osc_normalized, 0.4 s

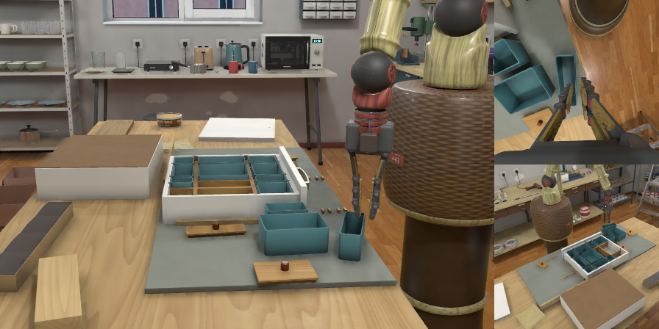R 474 260 108, 0 1 -100, -80 60 0, 16. Base. Camera 1141 1200 509, -38 -89 -27, -92 39 0

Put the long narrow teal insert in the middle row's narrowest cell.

[0.003, -0.009, -0.014, -0.006, 0.005, -0.007, 0.76, 0.000, 0.000, 0.000]
